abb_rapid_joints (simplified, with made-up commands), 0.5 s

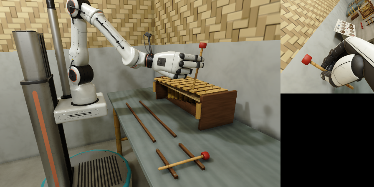R joints 49 4 130 -7 -43 109, 566 -432 353, 98 -2 -17, -2 -100 -1, 3, tips 21 55 176, 32 79 178, 9 79 177, -14 60 79, -31 59 72. Torso joints 417. Base. Camera 111 -1031 434, 28 91 -29, 95 -31 -4
MoveAbsJ [49.3,3.9,129.8,-7.2,-42.7,108.8], v10, fine, tool0;
g_MoveTo 2.8;
Set_thumb [21.0,55.3,176.2];
Set_index [32.5,79.3,178.0];
Set_middle [9.2,79.4,177.5];
Set_ring [-14.1,60.4,79.2];
Set_little [-31.0,59.4,72.1];
Set_torso [417.5];
Set_base [0.0,0.0,0.0];

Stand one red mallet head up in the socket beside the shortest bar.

MoveAbsJ [47.7,9.6,130.4,0.2,-57.0,113.6], v60, fine, tool0;
g_MoveTo 0.0;
Set_thumb [26.1,88.2,162.2];
Set_index [29.5,61.8,171.0];
Set_middle [7.2,63.7,169.6];
Set_ring [-14.3,60.8,78.8];
Set_little [-30.4,59.3,72.1];
Set_base [0.1,-0.2,0.0];
